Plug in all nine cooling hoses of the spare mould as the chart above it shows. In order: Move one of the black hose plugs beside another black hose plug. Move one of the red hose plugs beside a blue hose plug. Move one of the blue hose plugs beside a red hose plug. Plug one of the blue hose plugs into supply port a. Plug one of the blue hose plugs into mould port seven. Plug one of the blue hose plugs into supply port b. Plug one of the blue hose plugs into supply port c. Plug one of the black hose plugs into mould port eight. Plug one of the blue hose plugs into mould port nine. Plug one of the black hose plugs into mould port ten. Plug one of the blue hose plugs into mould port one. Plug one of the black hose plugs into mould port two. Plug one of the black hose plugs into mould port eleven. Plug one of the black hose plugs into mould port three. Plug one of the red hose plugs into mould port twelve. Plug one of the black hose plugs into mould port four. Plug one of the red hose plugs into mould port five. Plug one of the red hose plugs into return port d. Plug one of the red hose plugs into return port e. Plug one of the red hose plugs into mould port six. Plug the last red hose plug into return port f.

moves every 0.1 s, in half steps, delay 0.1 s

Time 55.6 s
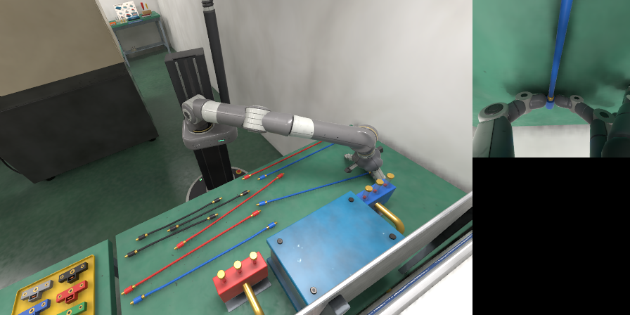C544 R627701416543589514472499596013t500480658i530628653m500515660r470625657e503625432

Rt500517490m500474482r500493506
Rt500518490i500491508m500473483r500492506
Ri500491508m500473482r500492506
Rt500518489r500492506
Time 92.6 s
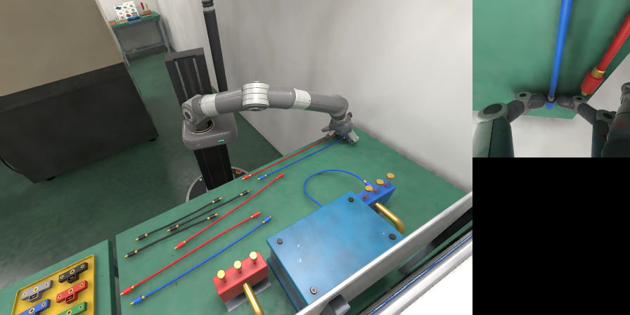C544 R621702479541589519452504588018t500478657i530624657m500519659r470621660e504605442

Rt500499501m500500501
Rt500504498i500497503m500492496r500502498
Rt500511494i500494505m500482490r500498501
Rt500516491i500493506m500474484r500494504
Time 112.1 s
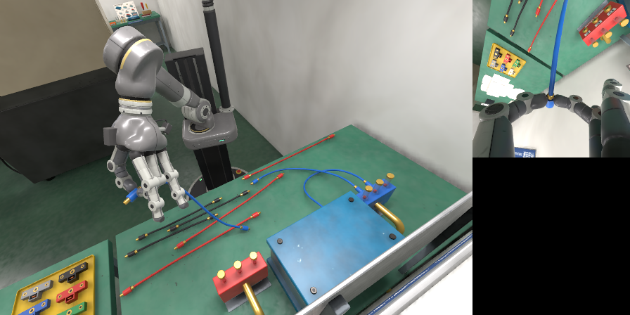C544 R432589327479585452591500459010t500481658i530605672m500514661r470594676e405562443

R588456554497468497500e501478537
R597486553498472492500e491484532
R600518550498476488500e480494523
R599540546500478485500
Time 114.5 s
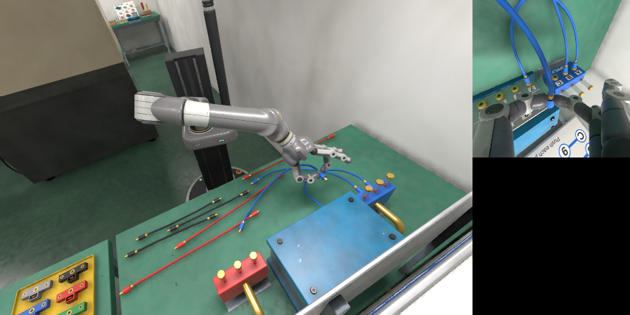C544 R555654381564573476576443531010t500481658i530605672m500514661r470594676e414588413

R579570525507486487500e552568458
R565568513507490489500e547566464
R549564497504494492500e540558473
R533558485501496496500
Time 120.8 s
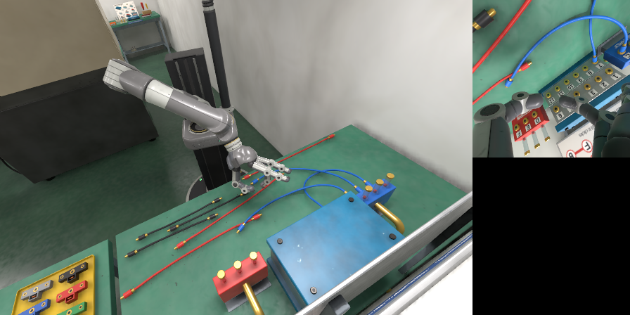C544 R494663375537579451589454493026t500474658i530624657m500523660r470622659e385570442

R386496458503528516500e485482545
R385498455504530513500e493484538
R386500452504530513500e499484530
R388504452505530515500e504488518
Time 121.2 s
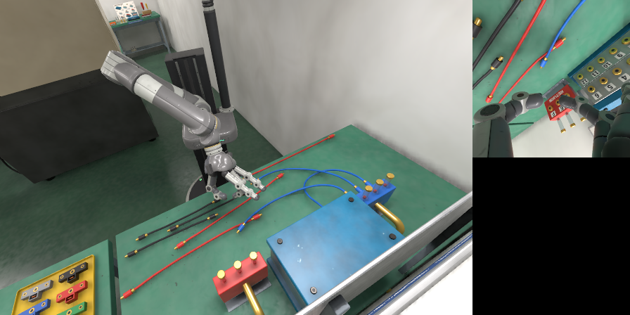C544 R471662367520582447589462475026t500474658i530624657m500523660r470622659e381567453

R388508452505530515500
R385514455506530513500
R384518459506530513500e503498497
R385522461506528513500e501504489
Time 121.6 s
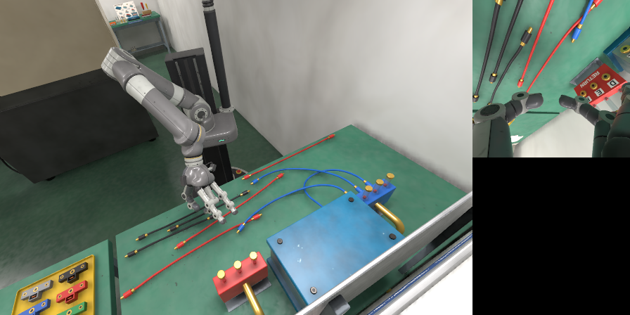C544 R442665356498586449583473451026t500474658i530624657m500523660r470622659e381565456

R387528462506528511500e501508485
R388532464507528510500e500512479
R387534467508528512500e495518472
R388538470507526510500e492522469
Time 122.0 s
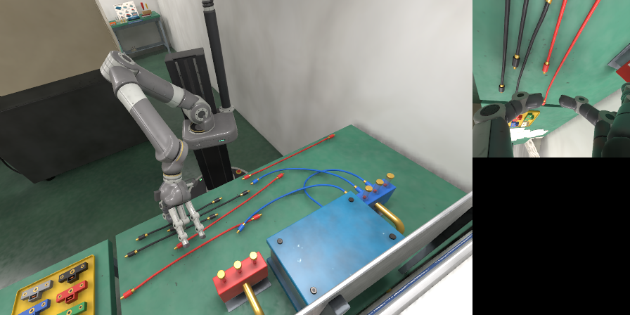C544 R417671348481588457573483433026t500474658i530624657m500523660r470622659e380567453

R387542473509526510500e490528468
R387544473509526510500e488534462
R389548474509526508500e487538460
R397546478509524508500e486538462
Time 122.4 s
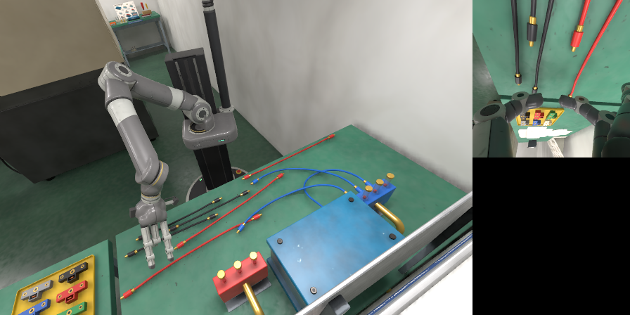C544 R391681342467589469558493419026t500474658i530624657m500523660r470622659e377574446

R410542482506522506500e489538466
R435532487504516505500e492530475
R460520492503510503500
R477510495
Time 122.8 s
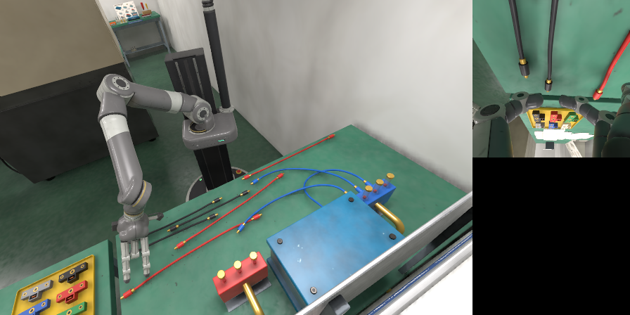C544 R374689339461589478547499412026t500474658i530624657m500523660r470622659e375582439

R489506497501502502500
R496504499
hold
hold
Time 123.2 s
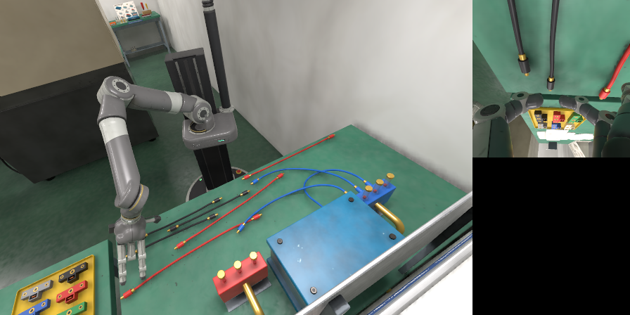C544 R371690338459589480545500411026t500474658i530624657m500523660r470622659e374583437

R501518502500490500500
R501536502500482500500
R499542503500486500500
R498540501500492500500
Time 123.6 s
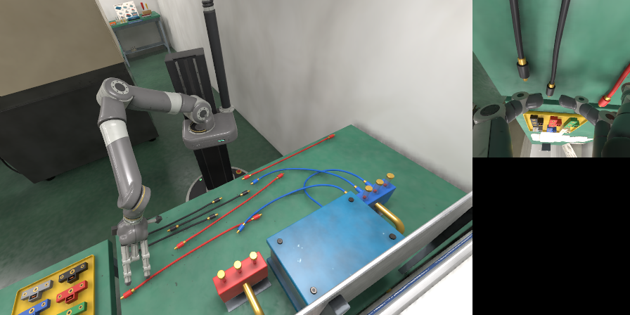C544 R371695339461589477552500415026t500474658i530624657m500523660r470622659e373585437

R501538502e487522492
R501534502500498500500
R501528502t500505500m500495500r500502498
hold
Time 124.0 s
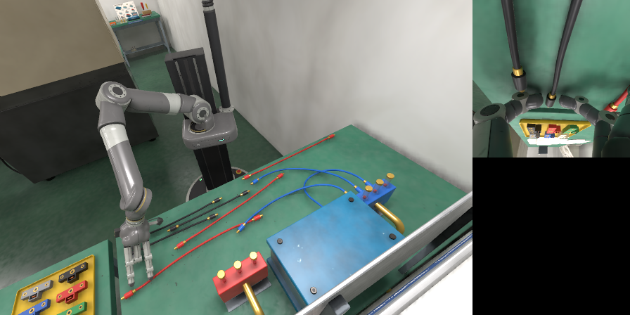C544 R370701339464589473554496416026t500474658i530630651m500523660r470622659e369588437

Rt500505500m500495500
Rt500504500m500495500r500503497
Rt500503500m500495500
Rt500503500m500495500
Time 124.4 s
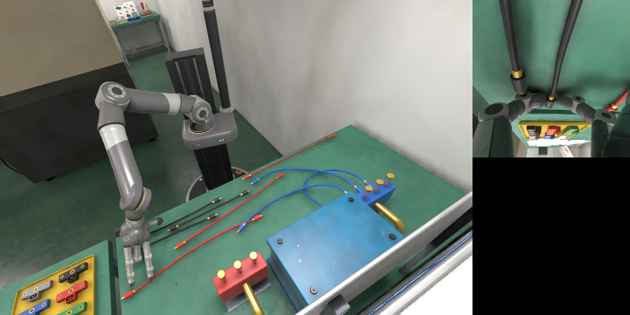C544 R370701339465589472553495416015t500479658i530630651m500517660r470621660e368588438

Rt500502498m500494497
Rt500510494i500492508m500483490r500500499
Rt500517490i500491508m500473483r500497503
Rt500518489i500491508m500472482r500494505
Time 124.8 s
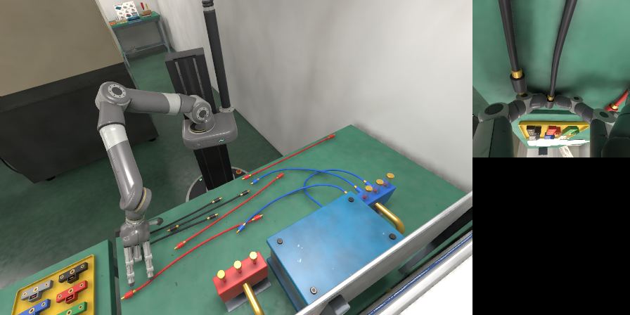C544 R370701339465589472553495416011t500480658i530631651m500514659r470619662e368588438

Rt500519489i500493507r500494505
Rt500519488i500491508m500472481r500493505
hold
Rt500519488i500492507r500496503
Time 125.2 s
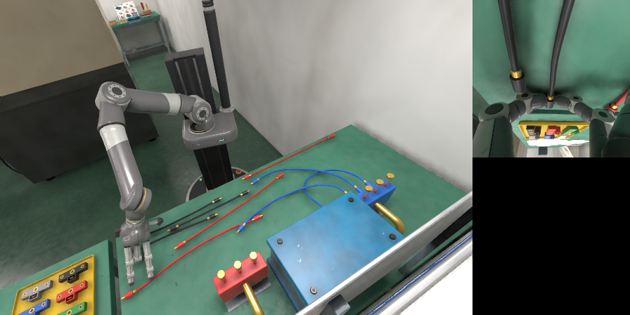C544 R370701339465589472553495416010t500481658i530630651m500514660r470611668e368588438

Ri500491508r500495503
R501502502
R501478502i500491508r500499501
R506450500t500520488i500491508m500471481r500497501
R516426499504494507500i500492507e526464511
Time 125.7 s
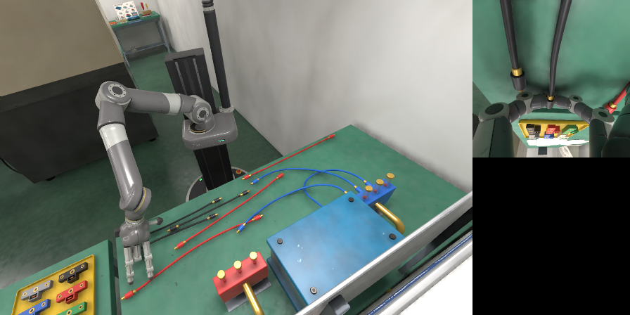C544 R371699339464589473554496416010t500481658i530626655m500514660r470606671e370587438

R530412495502490506500t500518489i500492506m500474483r500498501e525458519
R540402494501486504500t500516490i500492506m500476485r500495503e528454523
R548394491501484502500t500518489i500492506m500473483r500494503e531452526
R549390491501484502500t500519487i500492505m500471480r500496502e532454528
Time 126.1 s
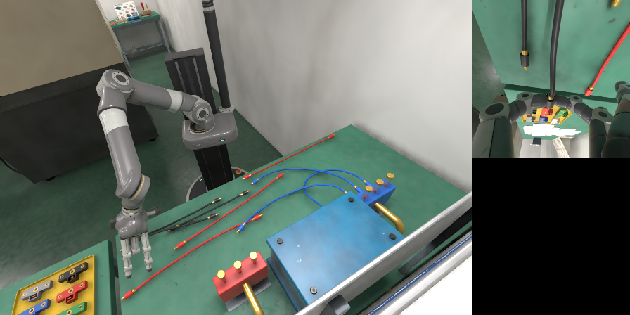C544 R375683338463589472558499419010t500481659i530617663m500514660r470604672e375578443

R555390489501482502500i500492505e533460525
R565396488499478503500i500492505r500498500e533464523
R575404487499476503500i500493504e531470518
R583414484499474503500i500493504r500498501e529476512
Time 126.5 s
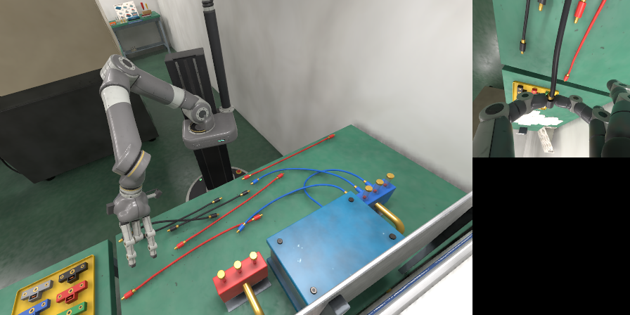C544 R390656335466588466571500430010t500481659i530606670m500514660r470598675e382568449

R591422482496470501500i500493504r500498501e528480508
R597430482496468501500e524484503
R600432483496466501500i500494503e522490497
R601438483496466501500e520494491
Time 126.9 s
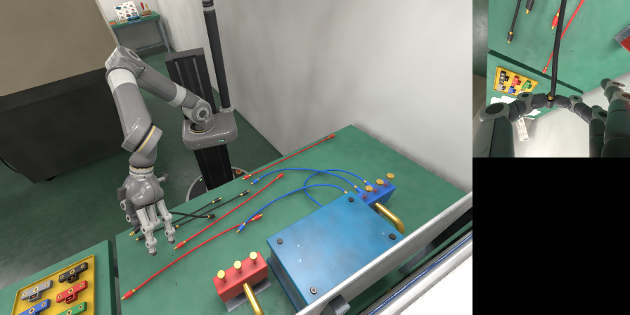C544 R410638331474586457585500448010t500481659i530598674m500514660r470595676e389563451

R604446484496466501500e519498488
R611462494496466499500e517500486
R613484506497468497500e511502488
R612508521498470494500e505504488
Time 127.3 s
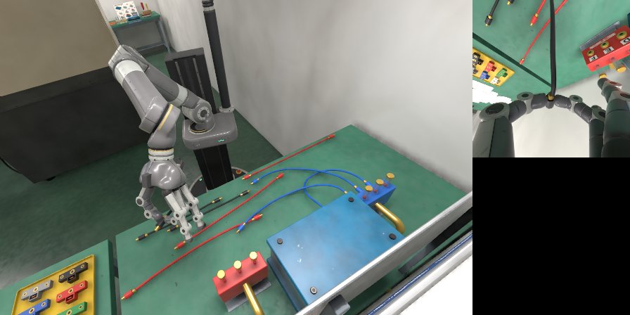C544 R434626328486585449596500472010t500481659i530595676m500514660r470595676e393563448

R610528530500472494500e500508487
R608542537501474491500e498512482
R603548541503476491500e500514479
R599552542504478492500e502516474
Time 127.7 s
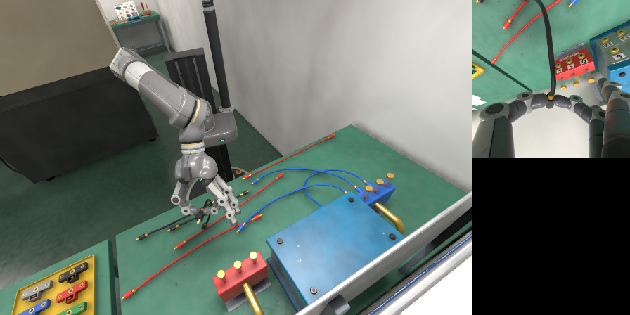C544 R457630334498585447600497491010t500481659i530594676m500514660r470595676e394564445

R598556544504478492500
R598558544503478491500
R598558544505478490500
R597556543506480492500e515528455
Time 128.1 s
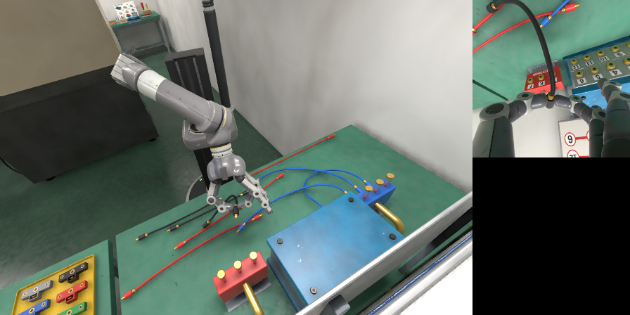C544 R482644345514586451599490510010t500481659i530594676m500514660r470595676e396567439

R595556543506480492500e520532452
R596558545506478492500e525532452
R596558545505478494500e533534452
R598558544506478494500e539538450
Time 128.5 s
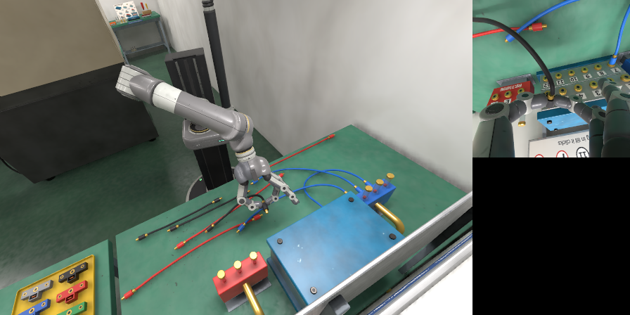C544 R504657355526587458595484525010t500481659i530594676m500514660r470595676e402574429

R597556543506478492500e541540449
R595556543506480492500e545544450
R592556540506480494500e550546453
R586556532505482494500e549548457
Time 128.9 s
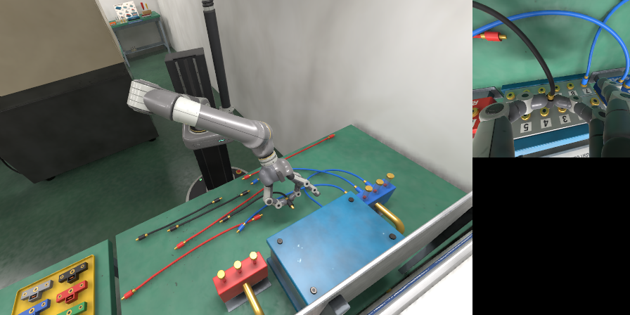C544 R524668363534587466590479538010t500481659i530594676m500514660r470595676e412582417

R571554519505486494500
R552554500503490497500
R534550487501494497500
R521542481
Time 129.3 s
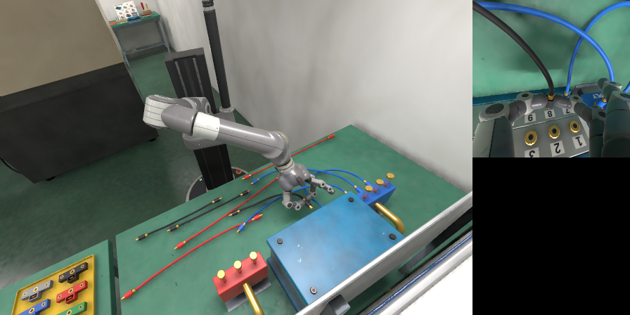C544 R543683369541588474584475548010t500481659i530594676m500514660r470595676e423592409

R509528481
R503514489
R501504496t500518488m500472481
Rt500515491i500497501m500477486r500497501
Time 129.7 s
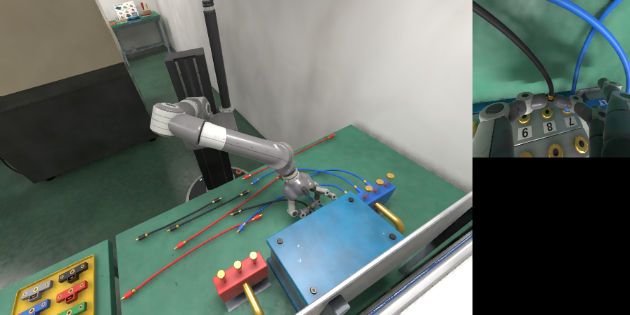C544 R546690366542587475583474549010t500481659i530594676m500514660r470595676e426597406

Rt500512493i500494503m500482490r500494502
Rt500510494i500496502m500485492r500496501
Ri500500501r500500501
R500498494i500503499r500503499
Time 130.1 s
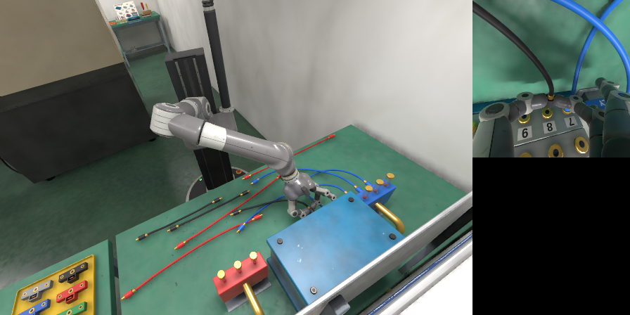C544 R546690366542587475583474549010t500481659i530590678m500514660r470590678e426597406

R505494482500504500500
R509496476500506500500
R512502479
R510506484e508516493
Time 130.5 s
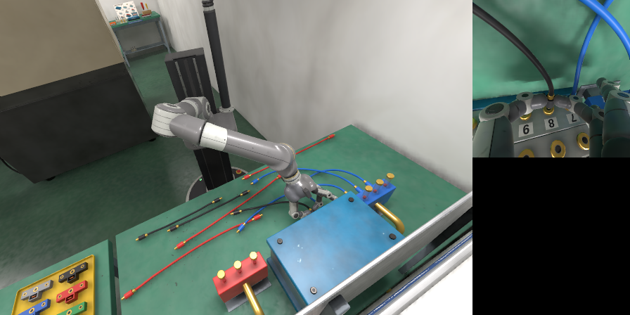C544 R548689363542587474584474547010t500481659i530593677m500514660r470593677e428598406

R505502488i500501499r500501499
R501498491
Rm500484491
Rt500512493m500481489r500501500
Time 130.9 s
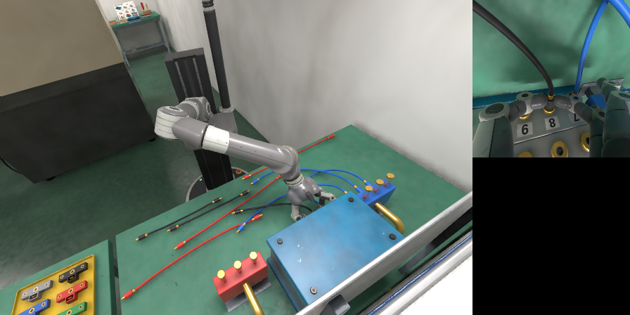C544 R549690360541587474584474547010t500481659i530593677m500514660r470593676e429600405

Rt500514492i500501500m500478487
Rt500516490m500476484
R503500495t500518488m500472481
R504500492t500519488m500471480
R505500488501502502500
R507500487
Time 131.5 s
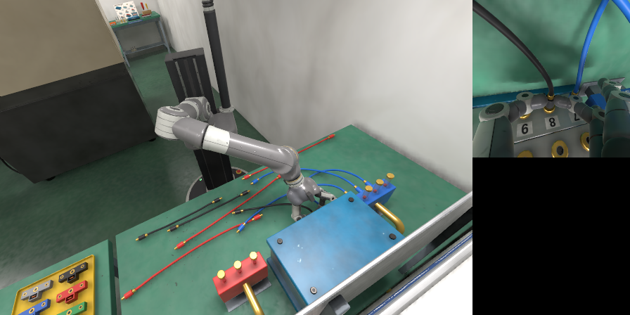C544 R549690360541587474584474547010t500481659i530595676m500514660r470594676e430600405

R507500483
R509500481
R509502481
R506500486
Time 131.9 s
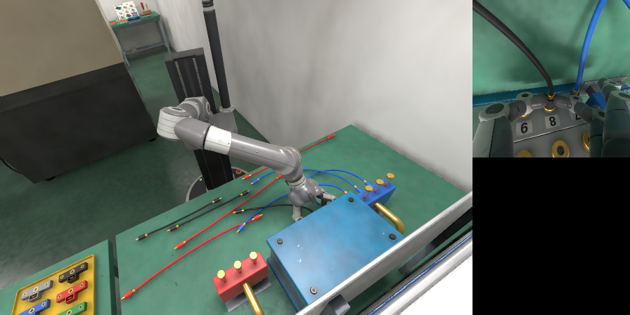C544 R550690358540588474585475546010t500481659i530595676m500514660r470594676e432601404

R508500485499500498500
hold
hold
R502500493
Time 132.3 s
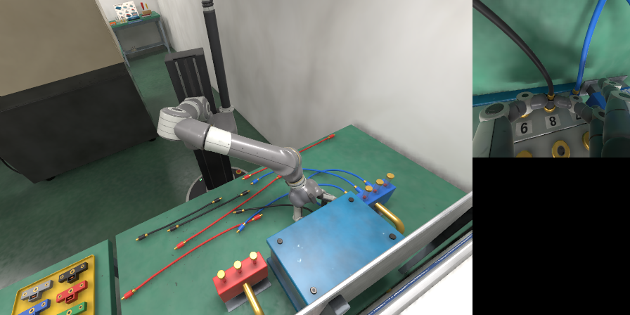C544 R550690358541588474585474546010t500481658i530595676m500514660r470594676e432601404

R499500498t500515491m500477486
R498500501t500505497m500491496
Rt500499500m500501500
Rt500498500m500502500
